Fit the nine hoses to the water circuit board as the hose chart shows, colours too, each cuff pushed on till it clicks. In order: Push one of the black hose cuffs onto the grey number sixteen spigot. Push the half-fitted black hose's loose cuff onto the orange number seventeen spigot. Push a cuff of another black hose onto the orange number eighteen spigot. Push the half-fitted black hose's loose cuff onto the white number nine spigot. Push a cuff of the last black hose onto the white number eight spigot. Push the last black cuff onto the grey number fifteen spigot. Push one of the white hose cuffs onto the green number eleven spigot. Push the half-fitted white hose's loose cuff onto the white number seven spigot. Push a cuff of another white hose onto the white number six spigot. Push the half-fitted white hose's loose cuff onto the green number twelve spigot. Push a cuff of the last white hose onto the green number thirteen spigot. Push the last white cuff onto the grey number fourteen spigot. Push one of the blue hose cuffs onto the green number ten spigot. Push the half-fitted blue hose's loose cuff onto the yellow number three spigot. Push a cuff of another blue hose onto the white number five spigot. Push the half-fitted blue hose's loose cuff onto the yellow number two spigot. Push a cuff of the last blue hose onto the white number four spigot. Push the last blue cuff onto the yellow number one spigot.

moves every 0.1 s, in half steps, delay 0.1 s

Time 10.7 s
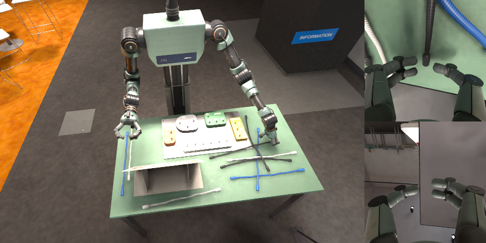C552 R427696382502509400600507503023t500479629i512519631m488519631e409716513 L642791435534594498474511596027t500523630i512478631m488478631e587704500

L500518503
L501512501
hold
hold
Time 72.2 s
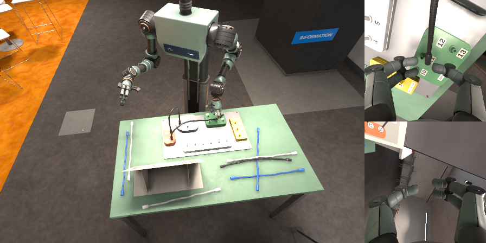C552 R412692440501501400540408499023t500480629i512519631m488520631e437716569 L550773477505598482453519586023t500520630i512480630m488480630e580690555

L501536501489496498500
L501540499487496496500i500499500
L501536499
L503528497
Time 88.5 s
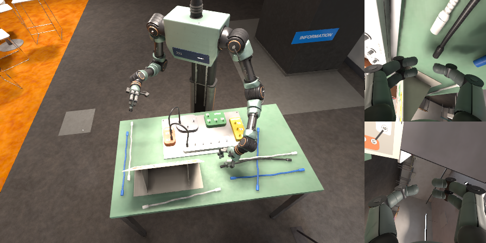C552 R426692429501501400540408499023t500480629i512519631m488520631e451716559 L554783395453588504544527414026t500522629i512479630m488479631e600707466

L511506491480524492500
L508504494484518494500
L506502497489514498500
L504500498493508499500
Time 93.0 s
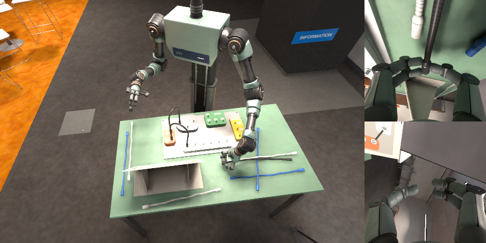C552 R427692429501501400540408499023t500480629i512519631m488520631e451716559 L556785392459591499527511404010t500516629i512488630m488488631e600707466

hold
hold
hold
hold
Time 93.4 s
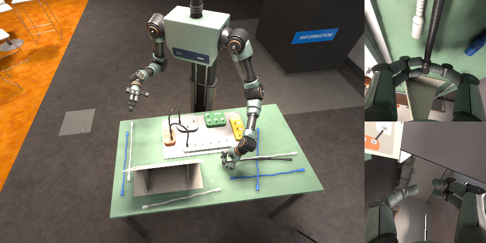C552 R426692429501501400540408499023t500480629i512519631m488520631e451716559 L556785392459591499527511404010t500516629i512488630m488488631e600707466

hold
hold
L503494503495504493500
L504488504491508489500
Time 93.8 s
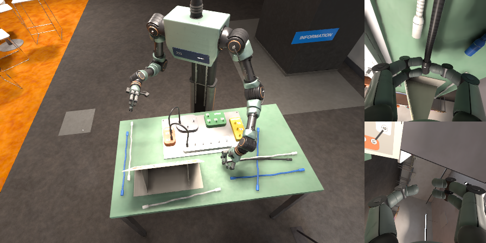C552 R426692429501501400540408499023t500480629i512519631m488520631e451716559 L556785392459591499527511404010t500516629i512488630m488488631e600707466

L507486507485512484500
L510486507482514481500
L510484507478516480500
L509484505476518478500
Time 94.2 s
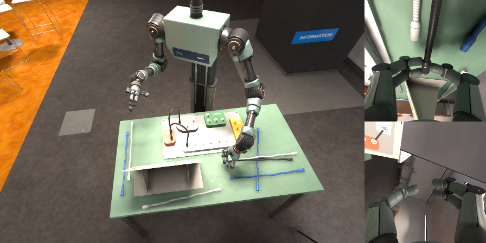C552 R426692429501501400540408499023t500480629i512519631m488520631e451716559 L558783392468595493520500402010t500516629i512488630m488488631e602707469

L507484504475518477500
L509484502474518476500
L510484504472518477500
L507484504474518478500
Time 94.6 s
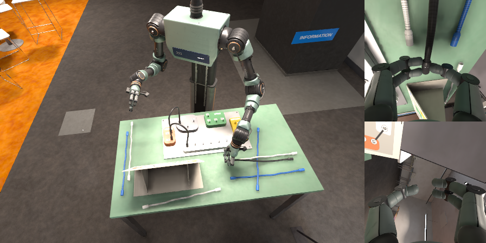C552 R426692429501501400540408499023t500480629i512519631m488520631e451716559 L560780393482596480506481402010t500516629i512488630m488488631e603708476

L507484504474518478500
L507486504475518477500
L507486504475518477500
L506486505476520475500
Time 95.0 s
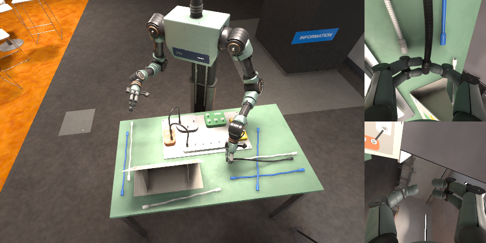C552 R426692429501501400540408499023t500480629i512519631m488520631e451716559 L562777393493593464489463408010t500516629i512488630m488488631e603710483

L506486505479518478500
L506490505482514481500
L504492504487512485500
L503494506490510488500
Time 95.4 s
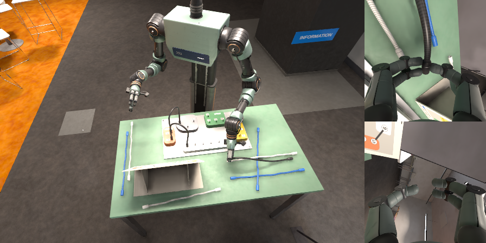C552 R426692429501501400540408499023t500480629i512519631m488520631e451716558 L563774393501587451472453416010t500516629i512488630m488488631e601711490

hold
hold
hold
hold
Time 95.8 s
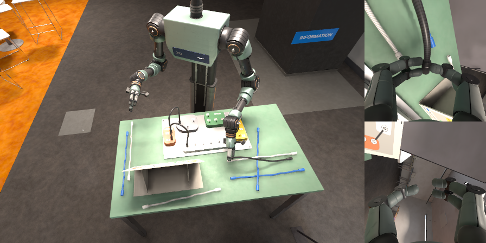C552 R426692429501501400540408499023t500480629i512519631m488520631e451716558 L564774393503585447465451420010t500516629i512488630m488488631e600711493

hold
B500495500
B501483500
L499496504499500499500 B503467500
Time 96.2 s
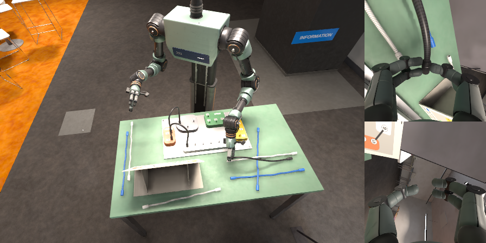C552 R426692429501501400540408499023t500480629i512519631m488520631e451716559 L564774393503585447466451420010t500516629i512488630m488488631e600711493

B504453500
B504443500
B504439500
B504441500
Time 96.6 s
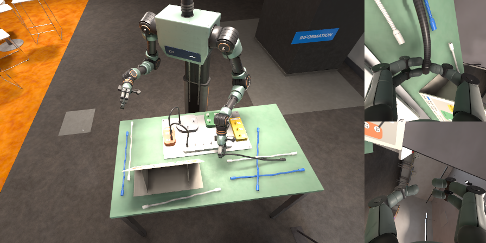C552 R410692435501501400540408499023t500480629i512519631m488520631e433716566 L547774400503584446465451420010t500516629i512488630m488488631e583711500

B503448500
B502459500
B502473500
hold
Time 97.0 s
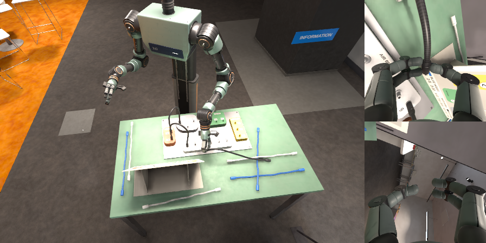C552 R388692444501501400539408500023t500480629i512519631m488520631e414716573 L526773408504584446465451420010t500516629i512488630m488488631e563711508

hold
hold
hold
hold
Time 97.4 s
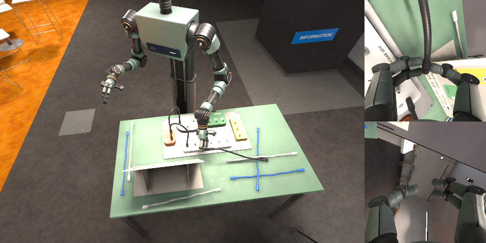C552 R387692444501501400540408499023t500480629i512519631m488520631e412716574 L525774409504584446465451420010t500516629i512488630m488488631e561711509

hold
hold
L499498501
hold
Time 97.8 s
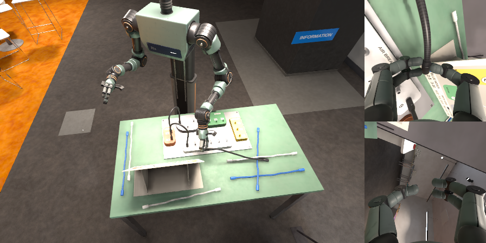C552 R387692445501501400540408499023t500480629i512519631m488520631e412716574 L524774409504584446465451420010t500516629i512488631m488488631e561711509

hold
hold
hold
L500498503499500499500
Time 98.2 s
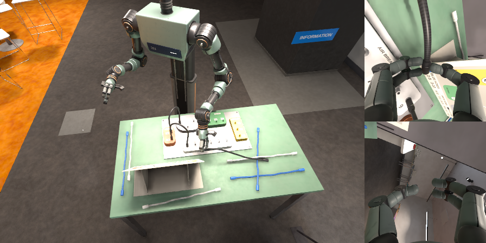C552 R387692444501501400540408499023t500480629i512519631m488520631e412716574 L524774409504584446465451420010t500516629i512488630m488488631e561711509

L502496504494504495500
L505496507488508489500
L507496510484512482500
L510496512481514480500
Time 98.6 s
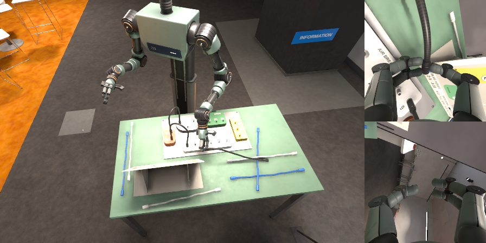C552 R387692444501501400540408499023t500480629i512519631m488520631e412716574 L525773409505582443461449423010t500516629i512488630m488488631e560711511

L511496515479516475500
L511494518478518474500
L508494521478518471500
L507494522480520471500
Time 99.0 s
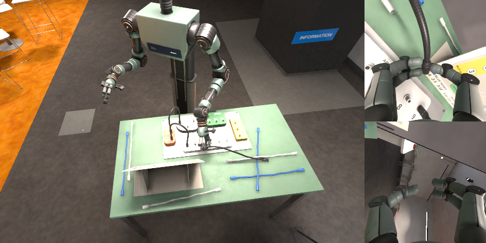C552 R387692444501501400540408499023t500480629i512519631m488520631e412716574 L527773411511572431445447436010t500516629i512488631m488488631e558711519

L504496525482520470500
L502496527483522471500
L500498530485524469500
L497498530486526471500
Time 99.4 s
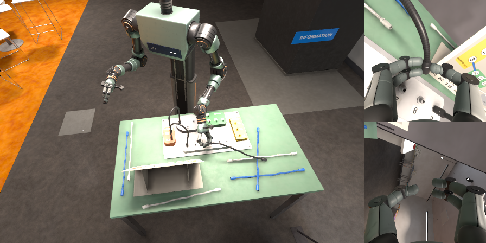C552 R387692445501501400540408499023t500480629i512519631m488520631e412716574 L528772416514560421426453452010t500516629i512488631m488488631e555710528

L491498530488526472500
L486498530489526471500
L480498528489526471500
L477500525490528472500
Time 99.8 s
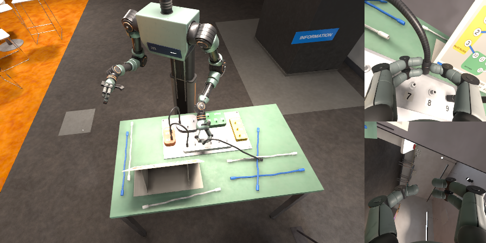C552 R387692445501501400540408499023t500480629i512519631m488520631e412716574 L526771421510550414411466470010t500516629i512488631m488488631e553708536

L473500521490528472500
L467500518492528473500
L462500511492526476500
L462498506493524478500
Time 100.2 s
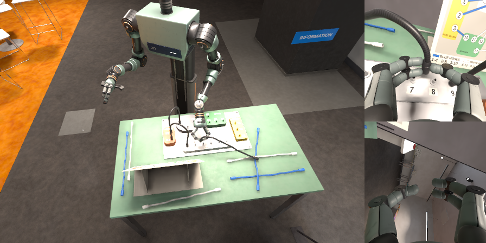C552 R387692445501501400540408499023t500480629i512519631m488520631e412716574 L520771426502543410402484490010t500516629i512488631m488488631e550707540

L467498500494518483500
L473498497495512487500
L484498499497508494500
L494498500
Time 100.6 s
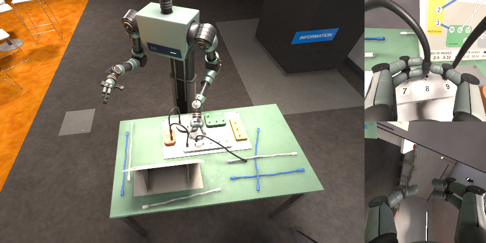C552 R387692445501501400540408499023t500480629i512519631m488520631e412716574 L513771426495539408400497504010t500516629i512488631m488488631e546708541

hold
hold
hold
hold
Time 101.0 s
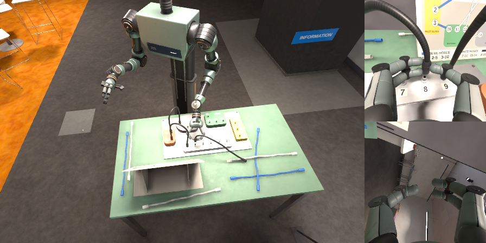C552 R387692445501501400540408499023t500480629i512519631m488520631e412716574 L512771426494539408400497506010t500516629i512488631m488488631e546708541

L501498499
hold
hold
hold
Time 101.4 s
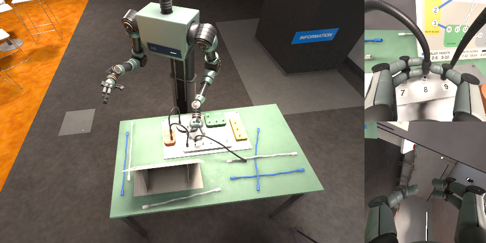C552 R387692445501501400540408499023t500480629i512519631m488520631e412716574 L512771426494539408400497506010t500516629i512488631m488488631e546708541

L501518501499500499500
L501536501497500497500
L499534501
L499522501
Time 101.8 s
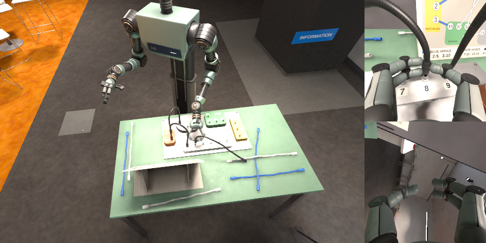C552 R387692445501501400540408499023t500480629i512519631m488520631e412716574 L513775426494538408400498506010t500516629i512488631m488488631e545709539

L501514501
L501512501
L501512501
L500516503
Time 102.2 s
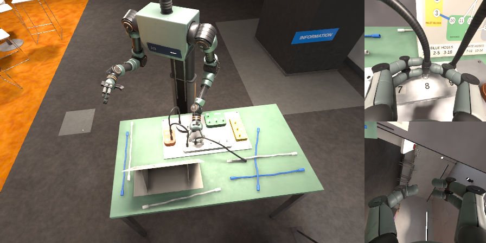C552 R387692445501501400540408499023t500480629i512519631m488520631e412716574 L513779426494537407400498506010t500516629i512488631m488488631e544710538

L500518503
L501522501t500488492i500509495m500511493
L501524501t500486491i500510494m500513492
L503526503t500485491i500512494m500514492
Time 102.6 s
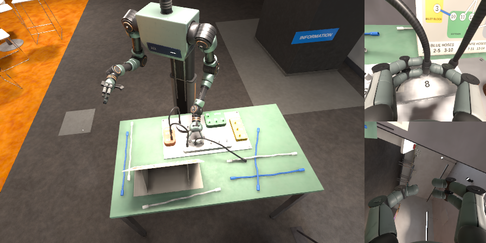C552 R387692445501501400540408500023t500480629i512519631m488520631e412716574 L512782425494537407400498506010t500516629i512488631m488488631e543711536

L503524503i500511494
L503516503
L503508503i500512493m500513493
L503500503
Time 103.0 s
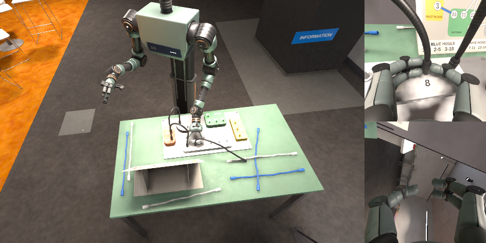C552 R387692445501501400540408500023t500480629i512519631m488520631e412716574 L512783425494536407400498506010t500516629i512488630m488488630e542711535

L503496503
L503492503
hold
L501492501
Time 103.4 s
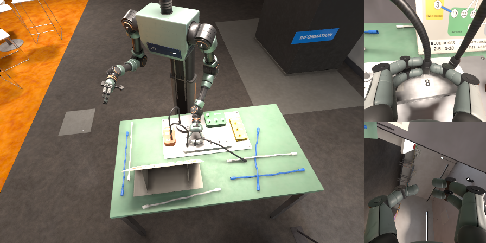C552 R387692444501501400540408499023t500480629i512519631m488520631e412716574 L512783426494538408400498506010t500516630i512489630m488488631e543711536

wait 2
Lt500492495i500506497m500507496
Lt500500499i500501500m500501500
Lt500502500i500499500m500498500
Lt500503500i500497499m500497500
